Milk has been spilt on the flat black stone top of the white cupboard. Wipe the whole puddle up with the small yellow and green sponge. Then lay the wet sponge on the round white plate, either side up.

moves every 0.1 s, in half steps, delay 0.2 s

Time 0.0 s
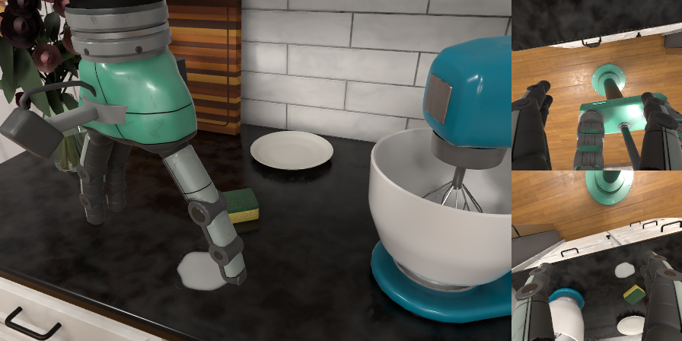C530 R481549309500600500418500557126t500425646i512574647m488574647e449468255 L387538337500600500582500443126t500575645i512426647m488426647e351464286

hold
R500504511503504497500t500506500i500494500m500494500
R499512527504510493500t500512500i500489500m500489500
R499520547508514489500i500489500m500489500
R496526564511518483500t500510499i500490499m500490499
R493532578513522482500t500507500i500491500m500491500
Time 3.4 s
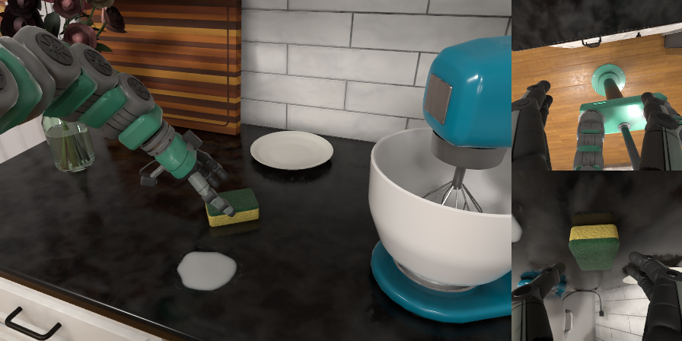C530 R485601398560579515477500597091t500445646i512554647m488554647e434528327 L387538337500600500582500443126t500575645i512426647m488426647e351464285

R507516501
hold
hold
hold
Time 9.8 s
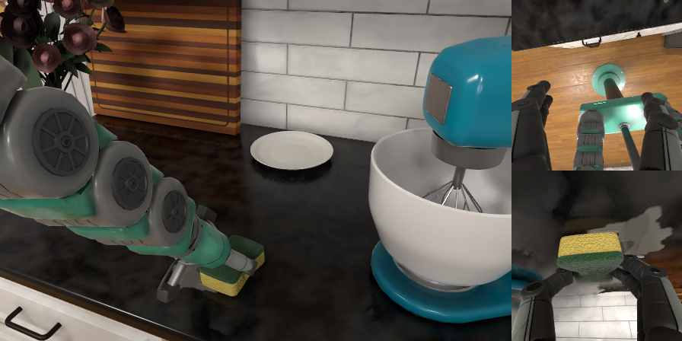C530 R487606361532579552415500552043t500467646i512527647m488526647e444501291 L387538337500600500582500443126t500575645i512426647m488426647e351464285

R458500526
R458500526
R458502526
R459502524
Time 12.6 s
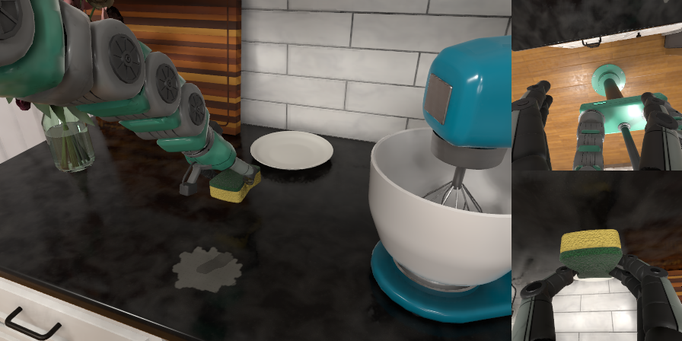C530 R492593408530576557411500546043t500467646i512527647m488526647e451509317 L387538337500600500582500443126t500575645i512426647m488426647e351464285

R554494579506496497500
R554494582506494497500
R554496579506494497500
R550496575
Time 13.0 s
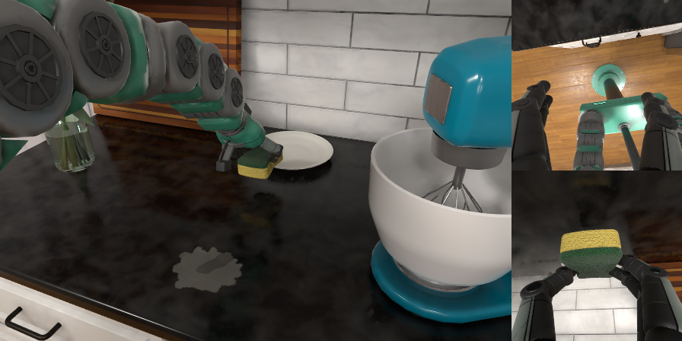C530 R504592426528575560410500543043t500467646i512527647m488526647e464519328 L387538337500600500582500443126t500575645i512426647m488426647e351464285

R543504568504496499500
R540512562506496497500
R537526556506496497500
R527538547504496499500
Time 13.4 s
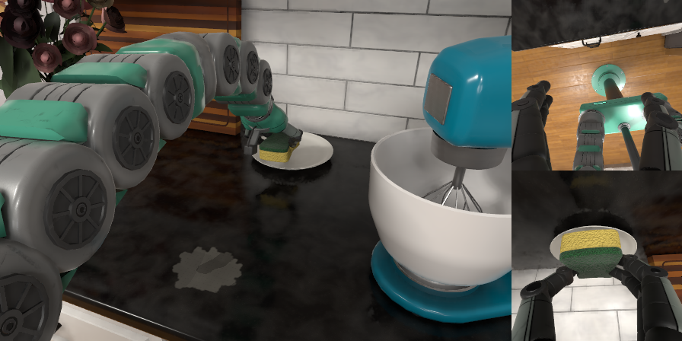C530 R514593441527573562408500540043t500467646i512527647m488526647e474534339 L387538337500600500582500443126t500575645i512426647m488426647e351464285

R517540537
R510532524504498499500
R506526514
R503510508
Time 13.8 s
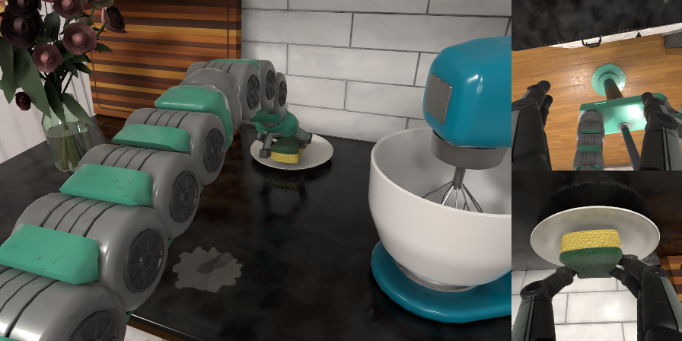C530 R518601449526572564407500538043t500467646i512527647m488526647e478550345 L387538337500600500582500443126t500575645i512426647m488426647e351464285

R500506503
hold
hold
hold
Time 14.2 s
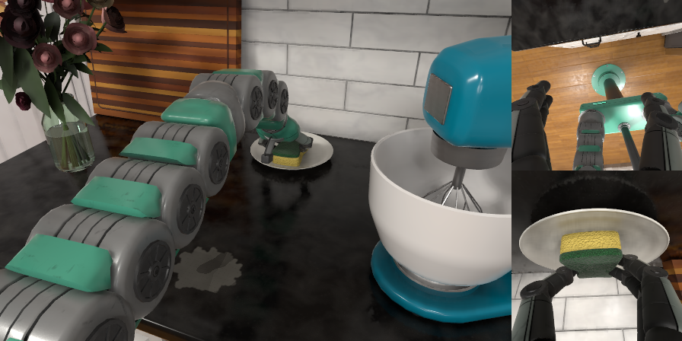C530 R519603450526572565407500538043t500467646i512527647m488526647e479552346 L387538337500600500582500443126t500575645i512426647m488426647e351464285

Rt500503500i500498500m500499500
Rt500495500i500508500m500509500
Rt500486500i500518500m500519500
Rt500485499i500519499m500521499
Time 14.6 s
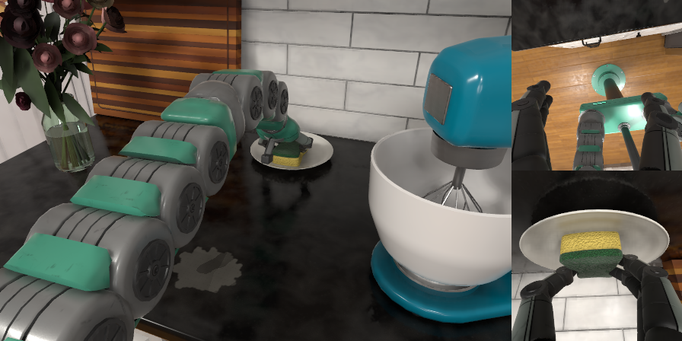C530 R519603450526572565407500538047t500465646i512530648m488528648e479552346 L387538337500600500582500443126t500575645i512426647m488426647e351464285

Rt500487499i500516499m500517499
Rt500494499i500508499m500509499
Rt500498500m500503500
hold
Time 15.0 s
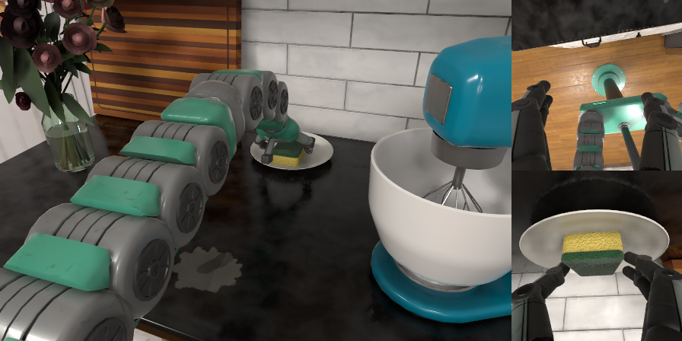C530 R519603450526572565407500538082t500450645i512549647m488549647e479552346 L387538337500600500582500443126t500575645i512426647m488426647e351464285

R500492497
R497476492
R493458482
R489444472
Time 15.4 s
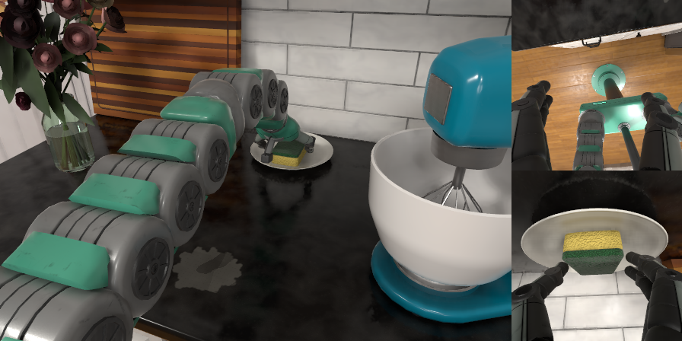C530 R519600449526572565407500538083t500450646i512550647m488550647e478549345 L387538337500600500582500443126t500575645i512426647m488426647e351464285

R484438462
R480442452
R477446444
R477452441
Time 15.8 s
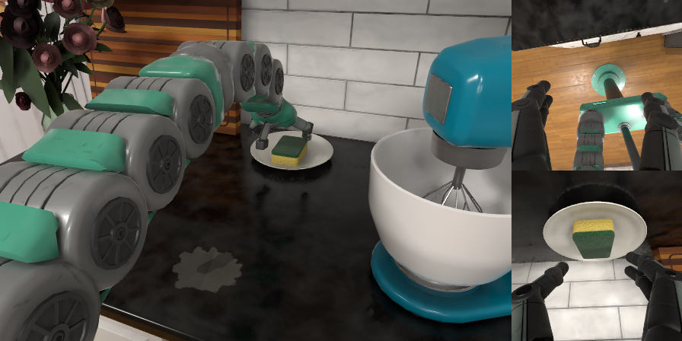C530 R515588441527571565407500538083t500450646i512550647m488550647e475531337 L387538337500600500582500443126t500575645i512426647m488426647e351464286

R477460444
R481472453
R487474468
R494492483
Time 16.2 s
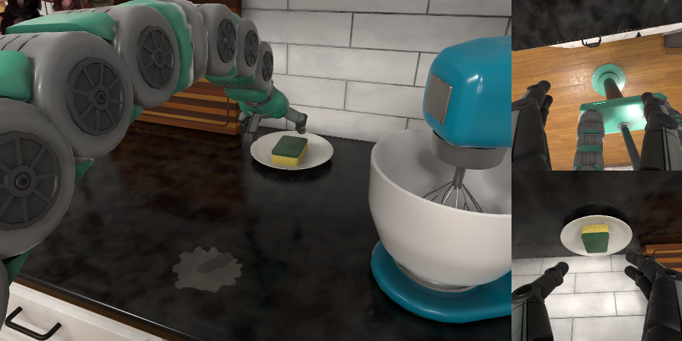C530 R510579429527571565407500538083t500450646i512550647m488550647e469516326 L387538337500600500582500443126t500575645i512426647m488426647e351464286

R499494496
hold
hold
hold
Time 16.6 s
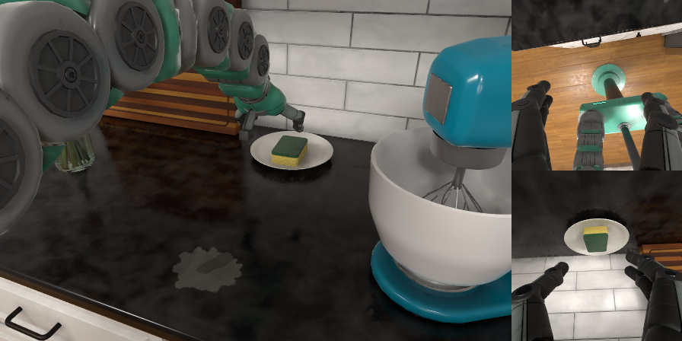C530 R510578427526572565407500538083t500450646i512550647m488550647e468514324 L387538337500600500582500443126t500575645i512426647m488426647e351464285

hold
hold
hold
hold
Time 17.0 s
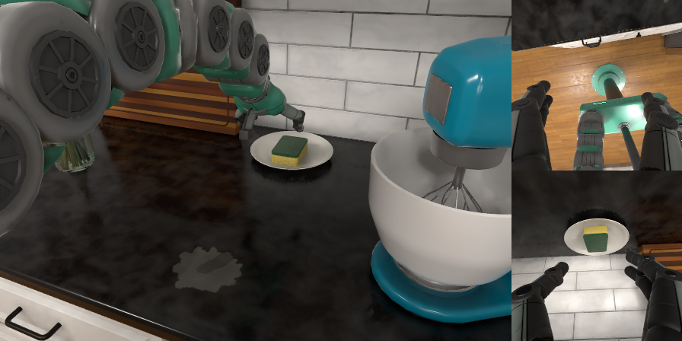C530 R510578427526572565407500538083t500450646i512550647m488550647e469514324 L387538337500600500582500443126t500575645i512426647m488426647e351464285

hold
hold
hold
hold
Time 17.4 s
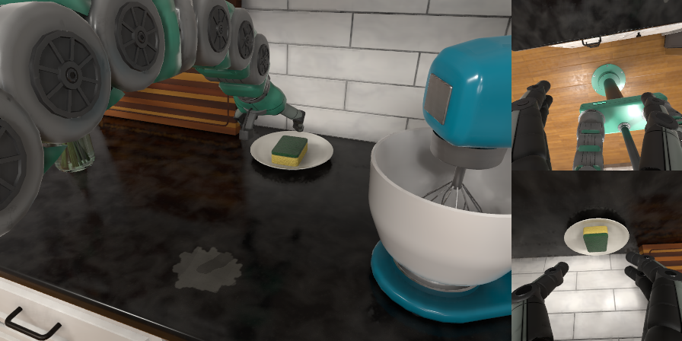C530 R510578427526572565407500538083t500450646i512550647m488550647e469514324 L387538337500600500582500443126t500575645i512426647m488426647e351464285

hold
hold
hold
hold
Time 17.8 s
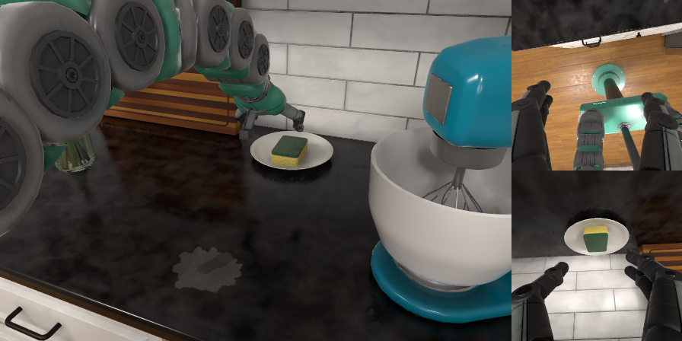C530 R510578427526572565407500538083t500450646i512550647m488550647e469514324 L387538337500600500582500443126t500575645i512426647m488426647e351464285

done
